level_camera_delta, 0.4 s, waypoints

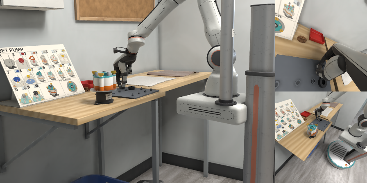R -98 289 1843, -2 100 3, -49 -4 87, 9, tips 21 45 177, 22 87 179, 9 64 89, -15 60 80, -31 59 72. Base. Camera 1174, 0 18 98, 100 2 0

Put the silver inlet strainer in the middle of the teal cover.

R498467488500496500491t500509498i501491498m500500500r500502499l501500500 B500500500
